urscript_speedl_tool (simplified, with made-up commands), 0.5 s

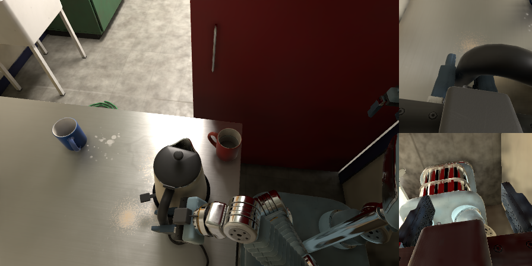R 729 769 587, 0 100 0, 99 0 -14, 94. L -97 637 150, -84 54 11, 11 -3 99, 27. Camera 1666, 0 84 54, 100 0 0

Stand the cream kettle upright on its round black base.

right: speedl(in_tool([0.000, 0.001, 0.000, 0.00, 0.00, 0.00]), a=5)
right: rq_move(0)
left: speedl(in_tool([-0.003, 0.000, 0.001, 0.03, 0.00, 0.05]), a=5)
left: rq_move(148)
